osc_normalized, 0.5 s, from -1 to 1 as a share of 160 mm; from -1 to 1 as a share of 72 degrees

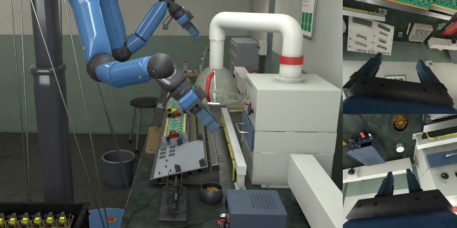R 531 -545 255, 67 0 -74, 0 100 0, 36. L 502 323 428, 64 16 -75, -6 99 16, 94. Base. Camera 452 -1659 608, -3 96 -28, 100 4 0

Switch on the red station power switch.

[-0.147, -0.667, 0.057, 0.004, 0.150, -0.003, 0.23, 0.000, 0.000, 0.000, 0.000, 0.000, 0.000, -1.00, 0.000, 0.000, 0.000]
